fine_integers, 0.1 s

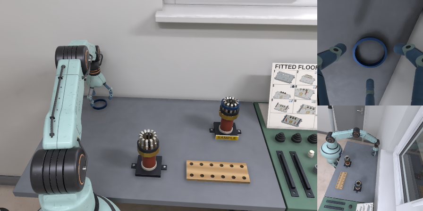R 654 86 906, 0 1 -100, 94 -34 0, 96, tips 0 -56 147, 48 28 147, -49 28 147. Base. Camera -472 -295 1755, 78 5 -62, 6 -100 -1
65430,8622,90637,-25702,-17991,-48,9594,0,-5607,14651,4836,2797,14669,-4854,2788,14652,0,0,0

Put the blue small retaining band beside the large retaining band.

65367,8615,88171,-25704,-17995,-61,9626,0,-5602,14654,4859,2809,14667,-4875,2804,14649,-4,-7,0
